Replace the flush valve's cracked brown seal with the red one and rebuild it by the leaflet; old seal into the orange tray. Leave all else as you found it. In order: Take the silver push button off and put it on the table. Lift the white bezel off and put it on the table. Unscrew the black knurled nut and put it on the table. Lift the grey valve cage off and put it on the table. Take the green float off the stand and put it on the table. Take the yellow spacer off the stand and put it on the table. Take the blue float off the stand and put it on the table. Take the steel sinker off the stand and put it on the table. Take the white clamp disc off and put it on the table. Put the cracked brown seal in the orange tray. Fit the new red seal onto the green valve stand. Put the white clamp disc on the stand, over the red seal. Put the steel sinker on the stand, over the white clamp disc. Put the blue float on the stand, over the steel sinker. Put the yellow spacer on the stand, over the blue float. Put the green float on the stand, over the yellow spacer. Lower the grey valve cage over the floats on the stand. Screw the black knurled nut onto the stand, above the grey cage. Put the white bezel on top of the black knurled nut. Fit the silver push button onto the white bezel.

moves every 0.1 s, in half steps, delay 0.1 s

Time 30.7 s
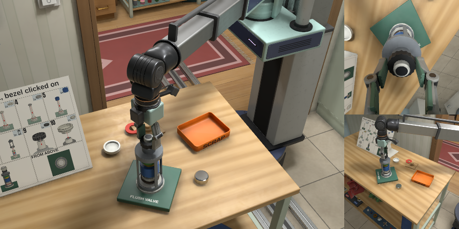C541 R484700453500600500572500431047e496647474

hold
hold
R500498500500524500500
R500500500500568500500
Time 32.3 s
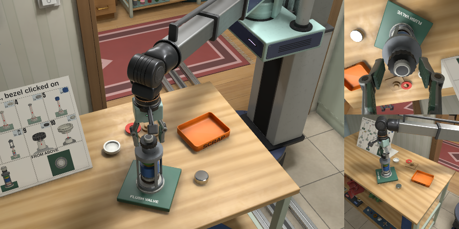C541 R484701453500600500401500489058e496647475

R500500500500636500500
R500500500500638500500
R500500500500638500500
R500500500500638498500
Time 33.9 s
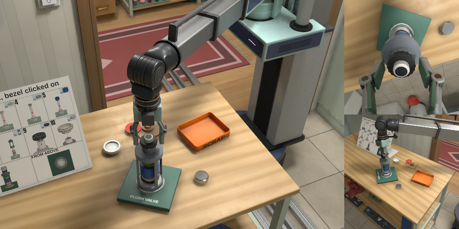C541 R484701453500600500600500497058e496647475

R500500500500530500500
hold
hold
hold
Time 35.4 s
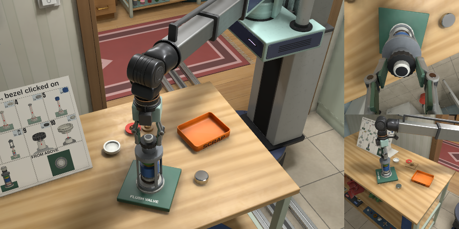C541 R484700453500600500600500499047e496647475

R500500500500364500500
R502500500500364500500
R502500500500362500500
R502500500500362500500
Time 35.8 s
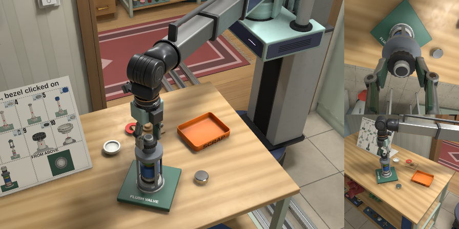C541 R484700453500600500570500571047e496647475

R502500500500362500500
R502500500500362500500
R502500502500362500500
R502500502500362500500
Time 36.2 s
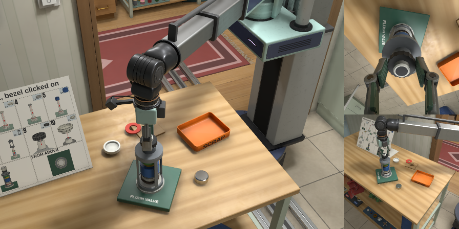C541 R484700453500600500505500600047e496647474

R502500502500362500500
R502500502500362500500
R502500502500362500500
R502500502500364500500
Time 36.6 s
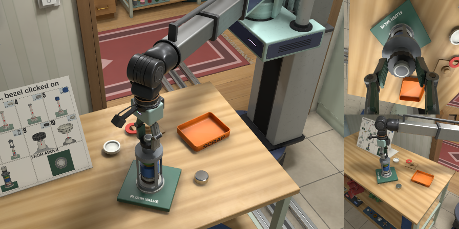C541 R484700453500600500430500572047e496647475

R502500502502364500500
R500500502502362500500
R500500502500362500500
R500500502500362500500
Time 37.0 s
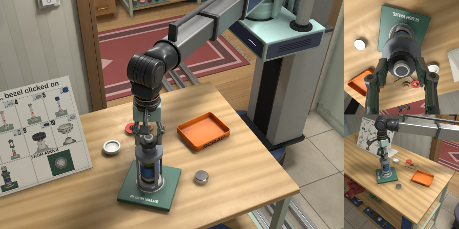C541 R484700452500600500401500488047e496647474

R500500502500362500500
R500500502500362500500
R500500502500362500500
R500500502500364500500
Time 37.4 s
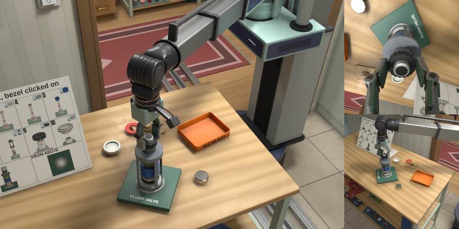C541 R484700453500600500442500419047e496647474

R498500502500364500500
R498500502500362500500
R498500500500362500500
R500500500500370500500
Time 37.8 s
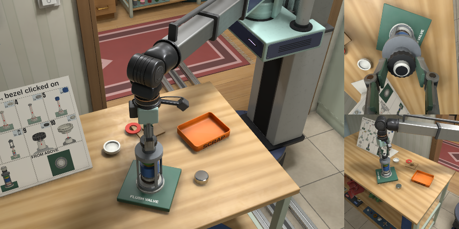C541 R484700453500600500520500402047e496647474

R500500500500408500500
hold
hold
R500500500500496500500
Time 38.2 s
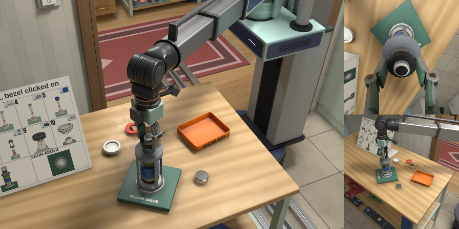C541 R484700453500600500571500430047e496647474

hold
hold
R500500500500500500511
hold
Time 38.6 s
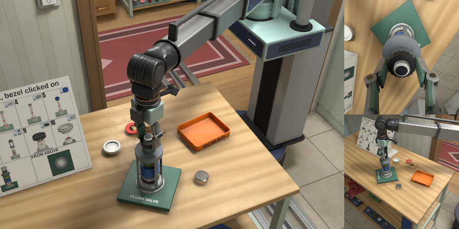C541 R484700453500600500572500431047e496647474

hold
hold
R500500500500524500500
R500500500500568500500
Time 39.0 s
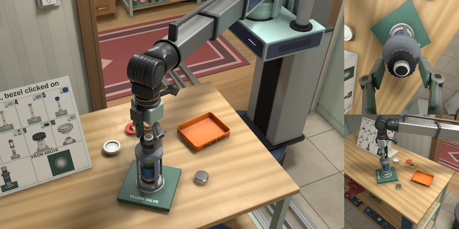C541 R484700453500600500572500431058e496647474

R500500500500608500500
R500500500500628500500
R500500500500634500500
R500500500500636500500
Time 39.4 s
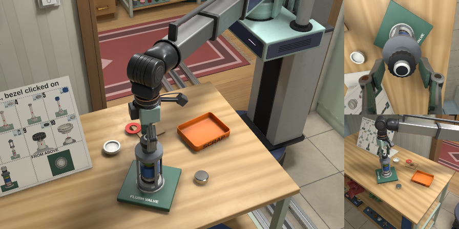C541 R484700453500600500519500402058e496647474

R500500500500638500500
R500500500500638500500
R500500500500638500500
R500500500500638500500
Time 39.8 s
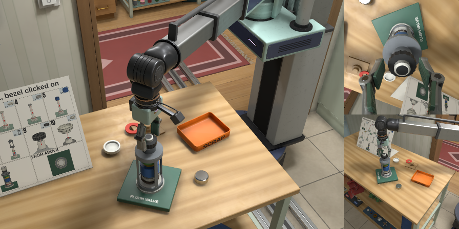C541 R484700453500600500449500414058e496647475

R500500500500636500500
R500500500500636500500
R500500500500638500500
R500500500500638500500
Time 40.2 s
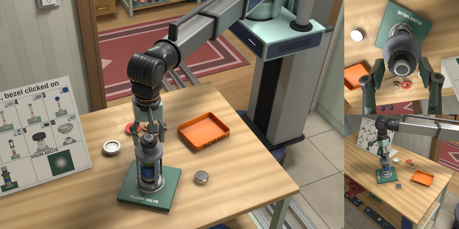C541 R484700453500600500402500478058e496647475

R500500500500638500500
R500500500500636500500
R500500500500636500500
R500500500500638500500
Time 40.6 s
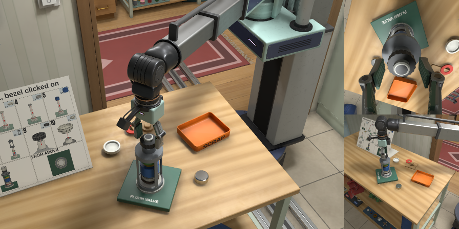C541 R484700453500600500424500565058e496647475

R500500500500638500500
R500500500500638500500
R500500500500638498500
R500500500500638500500
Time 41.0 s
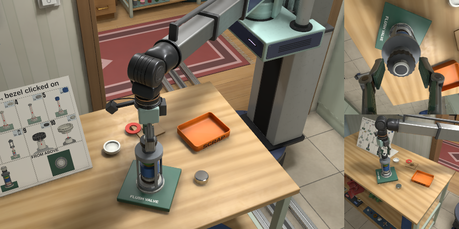C541 R484700453500600500496500600058e496647475

R500500500500636500500
R500500500500636500500
R500500500500636500500
R500500500500638500500
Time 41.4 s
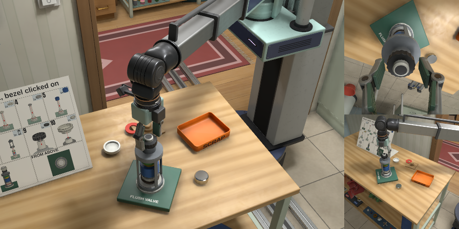C541 R484700453500600500570500571058e496647474

R500500500500638500500
R500500500500638500500
R500500500500612500500
R500500500500570500500
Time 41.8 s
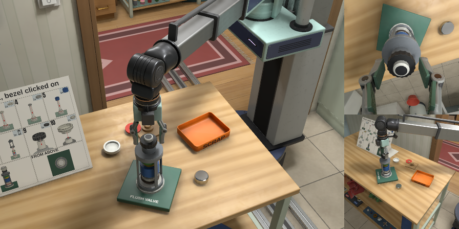C541 R484700453500600500600500497058e496647474

hold
hold
hold
hold
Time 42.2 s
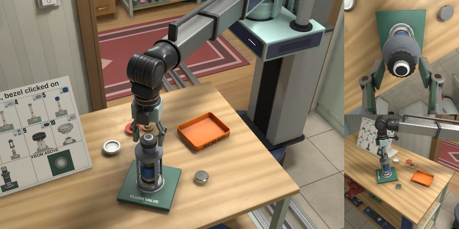C541 R484700453500600500597500476058e496647474

R500500500500498500477
hold
hold
hold
R500500500500494500500
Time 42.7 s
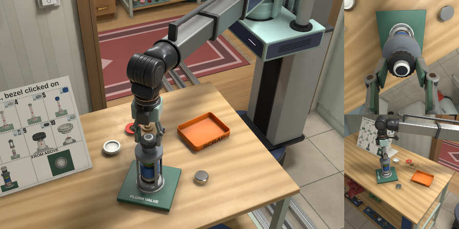C541 R484700453500600500597500477047e496647474

R500500500500456500500
R500500500500410500500
R500500500500378500500
R500500500500366500500
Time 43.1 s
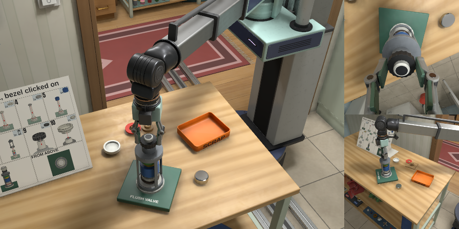C541 R484700453500600500600500499047e496647474

R500500500500364500500
R502500500500364500500
R502500500500364500500
R502500500500362500500
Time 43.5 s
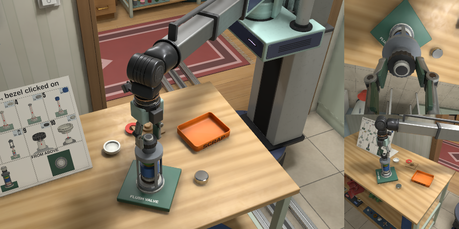C541 R484700453500600500577500564047e496646475

R502500500500362500500
R502500500500362500500
R502500502500362500500
R502500502500362500500
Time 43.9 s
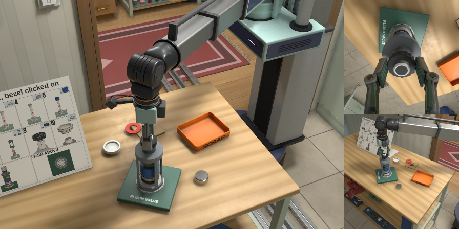C541 R484700453500600500506500600047e496646474

R502500502500362500500
R502500502500362500500
R502500502502362500500
R502500502502362500500
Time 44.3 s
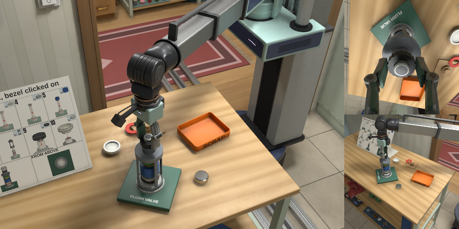C541 R484700453500600500423500564047e496646475

R502500502502362500500
R500500502500364500500
R500500502500364500500
R500500502500362500500
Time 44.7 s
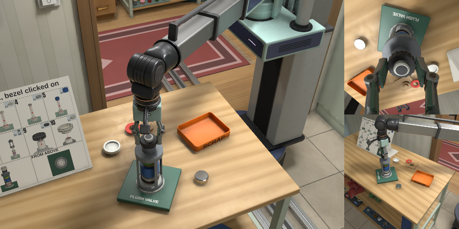C541 R484700452500600500401500487047e496646474

R500500502500362500500
R500500502500362500500
R500500502500362500500
R500500502500362500500
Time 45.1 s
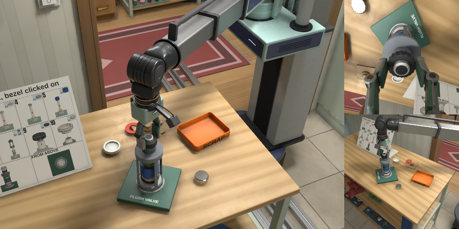C541 R484700453500600500442500419047e496646474

R498500502500362500500
R498500502500364500500
R498500500500364500500
R500500500500370500500
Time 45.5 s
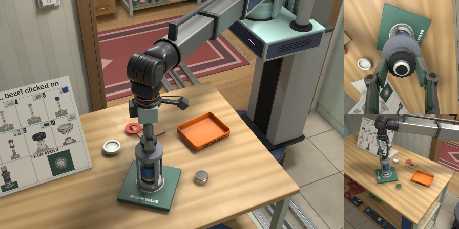C541 R484700453500600500520500402047e496646474

R500500500500408500500
R500500500500452500500
hold
hold
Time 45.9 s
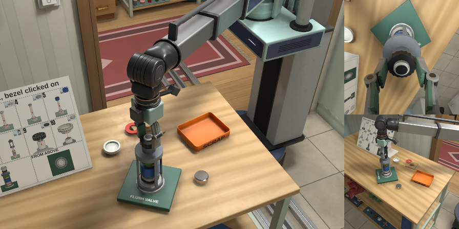C541 R484700453500600500571500430047e496646474

hold
hold
R500500500500500500511
hold
hold
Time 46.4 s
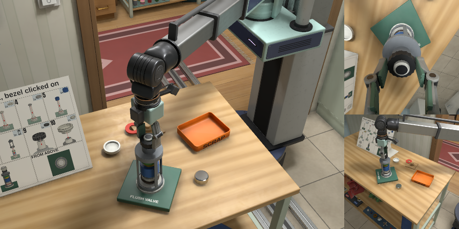C541 R484700453500600500572500431048e496646474

hold
R500500500500522500500
R500500500500564500500
R500500500500602500500
